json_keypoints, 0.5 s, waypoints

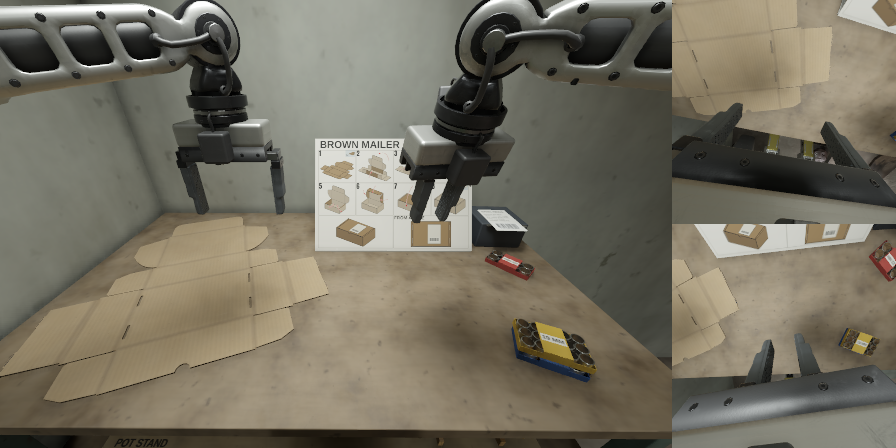R 456 -136 234, 24 3 -97, 15 -99 0, 30. L 476 149 235, 0 0 -100, 0 -100 0, 110. Base. Head 0 30. Camera 131 0 403, 86 0 -50, 0 -100 0
{"right": {"points": [427.3, -139.8, 350.9, 452.0, -111.4, 234.3, 459.2, -160.5, 234.4]}, "left": {"points": [476.3, 148.8, 355.3, 476.5, 83.7, 235.4, 476.2, 213.7, 235.2]}, "base": [0.0, 0.0, 0.000], "head": [0.004, 0.528]}

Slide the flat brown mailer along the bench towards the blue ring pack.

{"right": {"points": [427.0, -140.4, 350.8, 452.2, -112.1, 234.2, 459.0, -161.3, 234.4]}, "left": {"points": [477.2, 147.8, 355.3, 477.3, 82.7, 235.3, 477.1, 212.7, 235.3]}, "base": [0.0, 0.0, 0.181]}
